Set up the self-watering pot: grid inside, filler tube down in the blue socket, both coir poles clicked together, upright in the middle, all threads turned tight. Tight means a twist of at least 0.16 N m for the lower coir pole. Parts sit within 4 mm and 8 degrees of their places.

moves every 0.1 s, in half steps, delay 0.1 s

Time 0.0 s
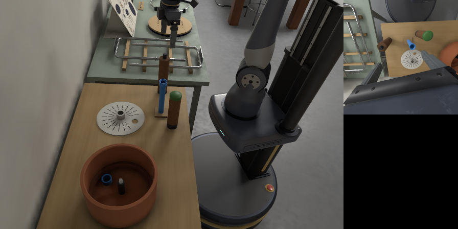C545 R506625475501600500529499404110e580542444

hold
B501505500
B505517500
B510533500
B513544500
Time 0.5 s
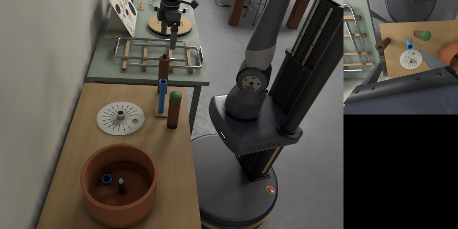C545 R506625471501600499529499404110e580542441

B514547500
B512541500
B509529500
B504514500
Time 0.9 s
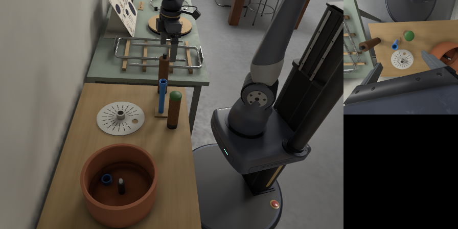C545 R507625450501600500529500404110e580542421

hold
hold
hold
hold
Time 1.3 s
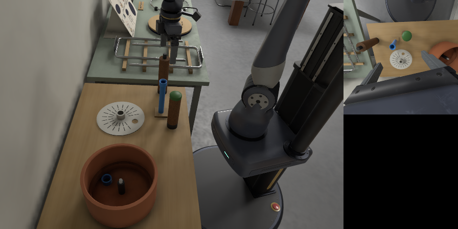C545 R507625449501600500529499404110e581542418

hold
hold
R494508501500500500460
R487518499500500500460
R474536500500500500460
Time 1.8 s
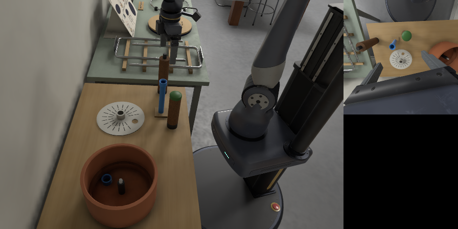C545 R506625449501600500529499404107e580543418

R462554499
R452572499
R443582499
R438584498
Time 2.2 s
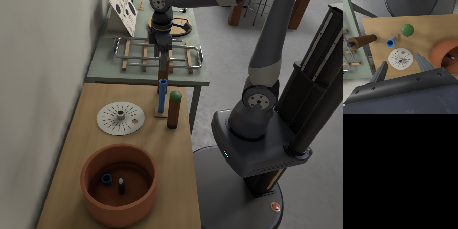C545 R499636448501600500529499404071e570544422

R438584498
R438586498
R438590498
R438586498
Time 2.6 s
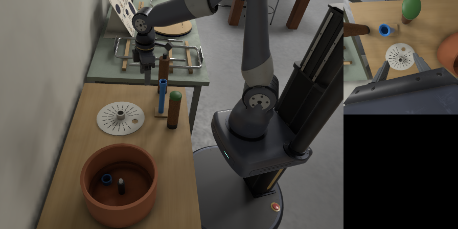C545 R485656448502600500529499404067e551550427

R438586498
R438586498502500504500
R441586499
R449580498
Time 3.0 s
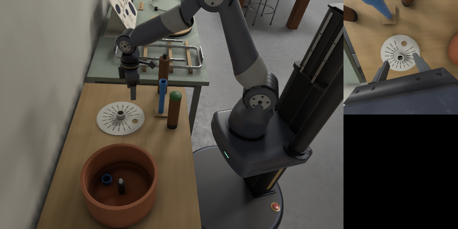C545 R471675448501600500529500404067e532561430

R456576499
R467562499
R480546500
R491528500
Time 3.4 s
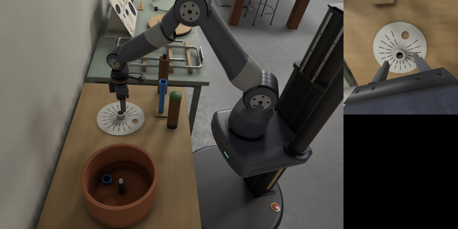C545 R462691448501600500529500404067e520574432

R497516499
hold
hold
hold
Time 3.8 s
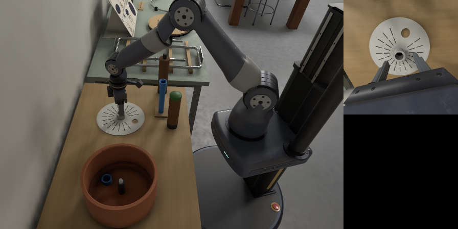C545 R460695447500600501529500404067e517577432

hold
hold
R503498501
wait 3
R500514504
R501530506498500501500
R501544506497500499500
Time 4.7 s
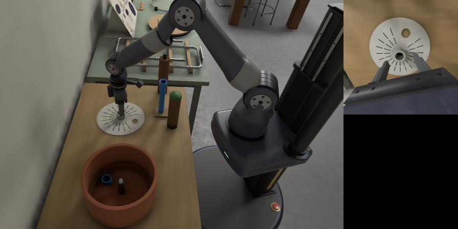C545 R460696448500600501529501404067e517577433

R502546504497500499487
R503540501
R503528501
R500514500
